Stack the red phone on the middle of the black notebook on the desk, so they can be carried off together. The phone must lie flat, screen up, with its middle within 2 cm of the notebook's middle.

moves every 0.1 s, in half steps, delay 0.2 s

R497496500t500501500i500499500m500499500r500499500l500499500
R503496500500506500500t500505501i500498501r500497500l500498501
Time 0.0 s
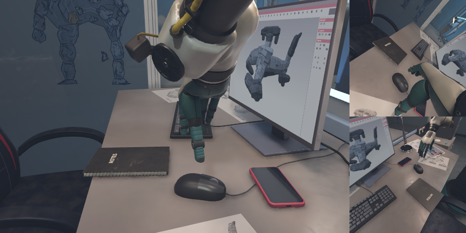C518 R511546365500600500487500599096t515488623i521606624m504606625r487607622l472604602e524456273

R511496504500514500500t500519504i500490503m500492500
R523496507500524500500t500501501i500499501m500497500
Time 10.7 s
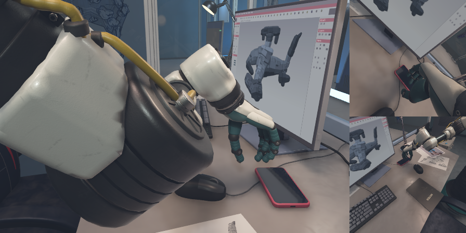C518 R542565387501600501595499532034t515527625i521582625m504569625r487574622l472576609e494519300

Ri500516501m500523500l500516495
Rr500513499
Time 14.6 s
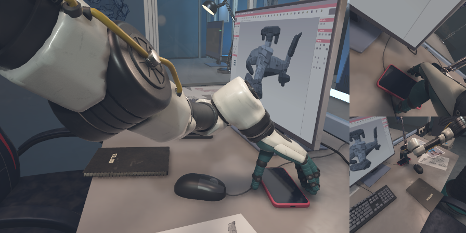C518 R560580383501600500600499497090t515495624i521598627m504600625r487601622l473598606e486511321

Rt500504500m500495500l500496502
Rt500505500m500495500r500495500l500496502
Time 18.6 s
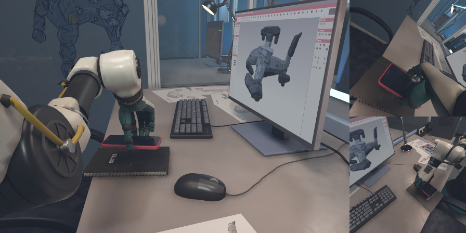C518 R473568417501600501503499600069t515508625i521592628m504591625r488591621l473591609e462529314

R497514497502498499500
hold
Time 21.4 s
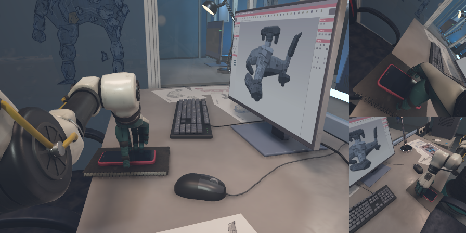C518 R472577418500600501499499600096t515491624i521601626m504602625r487602622l473597606e461529314

Ri499500500
R499486498i500501500
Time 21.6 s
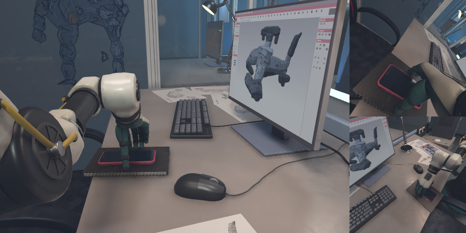C518 R472577418500600501499499600096t515490624i521603625m504603625r487604622l473600605e461529314

R499470498i500501500
R499444498
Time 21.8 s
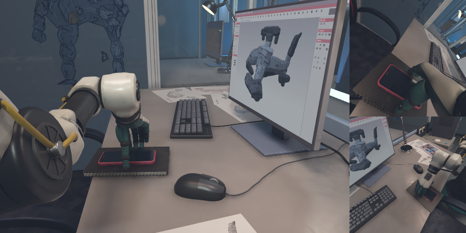C518 R472577418500600501499499600096t515491624i521602625m504603625r487604622l472601604e461529314

R497420497
R499404498
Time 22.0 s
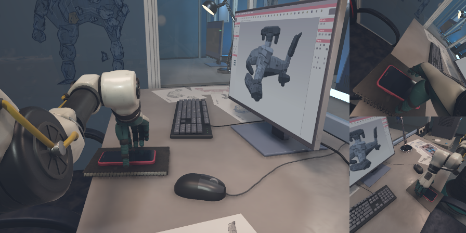C518 R472574418500600501499499600096t515490624i521603625m504603625r487604622l472601604e462529314

R499400498
R499414498
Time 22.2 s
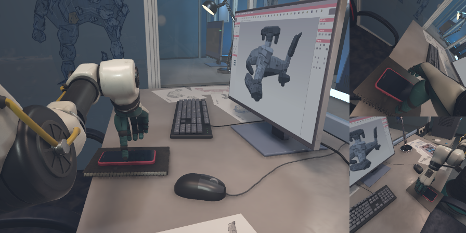C518 R472565418501600502499498600096t515490624i521603625m504603625r487604622l472601604e463528314

R499436498
R499464498
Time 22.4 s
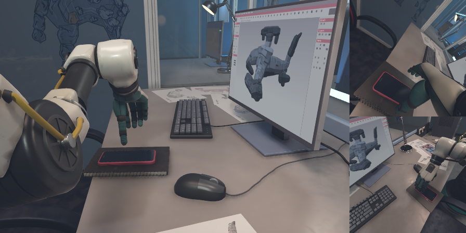C518 R472556418501600502499498600096t515490624i521603625m504603625r487604622l472601604e464527316

R499480498
hold
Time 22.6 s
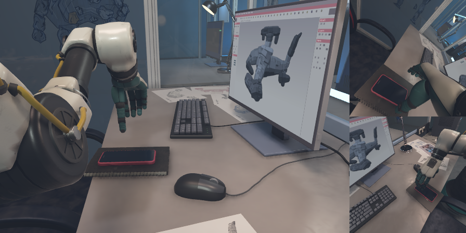C518 R472551418501600502499498600096t515490624i521603625m504603625r487604622l472601604e465526317

hold
hold
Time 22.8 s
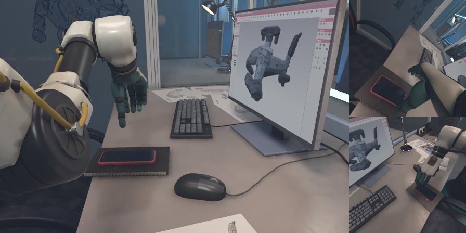C518 R472549418500600501499499600096t515490624i521603625m504603625r487604622l472601604e465526317

hold
hold
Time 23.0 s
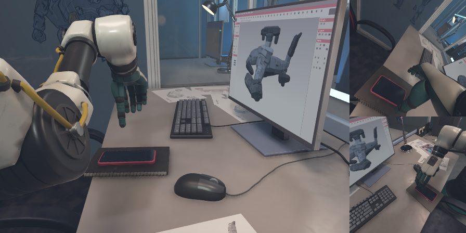C518 R472549418500600501499499600096t515490624i521603625m504603625r487604622l472601604e465526317

hold
hold
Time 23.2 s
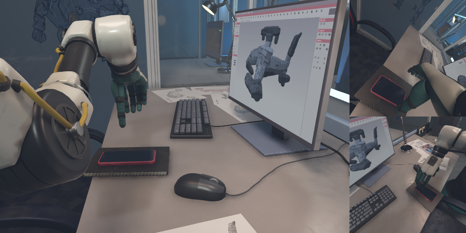C518 R472550418500600501499499600096t515490624i521603625m504603625r487604622l472601604e465526317

hold
hold
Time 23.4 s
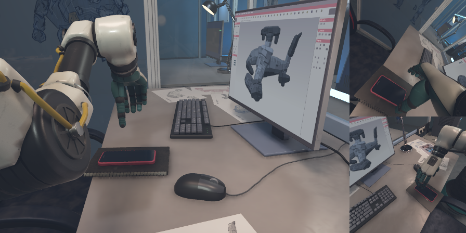C518 R472550418500600501499499600096t515490624i521603625m504603625r487604622l472601604e465526317

hold
hold
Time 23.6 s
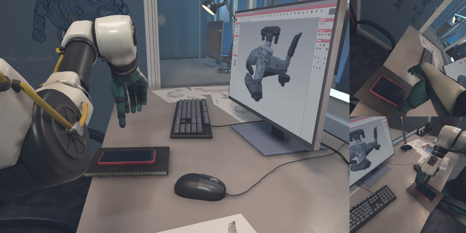C518 R472550418500600501499499600096t515490624i521603625m504603625r487604622l472601604e465526317

done
